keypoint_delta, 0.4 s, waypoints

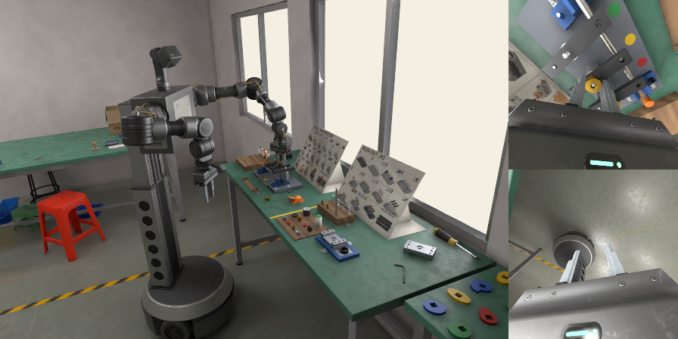R -225 593 1263, 0 100 0, -34 0 -94, 41. L 105 707 1903, 0 100 0, -85 0 53, 27. Base. Camera 810, -3 36 93, 100 7 0

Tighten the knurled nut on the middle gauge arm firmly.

R500499500 L500500499492500514508500486 B500500500
